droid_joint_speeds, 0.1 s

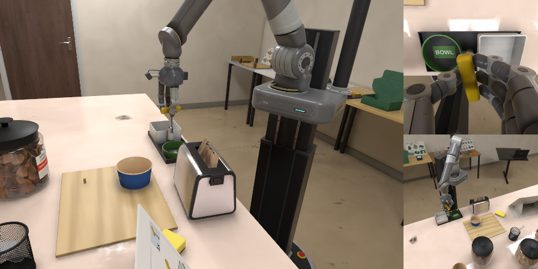R joints 26 27 -38 122 15 45 29, 282 -384 167, 0 -1 -100, -55 -84 1, 17, tips 0 -23 175, 30 10 176, 0 17 178, -30 25 179. Torso joints 915. Base. Camera 1087 339 527, -75 -53 -40, -59 80 6

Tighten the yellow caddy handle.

[-0.08, 0.00, -0.08, 0.00, 0.05, 0.00, 0.24, 0.99, 0.000, 0.000, 0.000, 0.000, 0.000, 0.000, 0.000, 0.000, 0.000, 0.000, 0.000, 0.000, 0.000, 0.000, 0.000, 0.00]
